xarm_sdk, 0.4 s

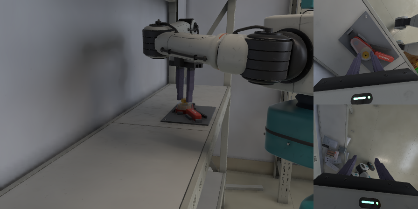R 344 -409 97, 0 0 -100, -75 -66 0, 71. L 532 51 62, 0 0 -100, -99 -12 0, 36. Base. Camera -338 763 303, 81 -54 -23, -56 -83 0
right.set_servo_cartesian([343.8, -408.9, 96.7, 179.9, -0.1, -48.9])
right.set_gripper_position(474)
left.set_servo_cartesian([532.1, 51.4, 62.2, -179.9, 0.2, -83.3])
left.set_gripper_position(240)
base.move(0.0, 0.0, 0.0)

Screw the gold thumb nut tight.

left.set_servo_cartesian([532.1, 51.3, 62.2, -179.9, 0.2, -83.3])
left.set_gripper_position(1)
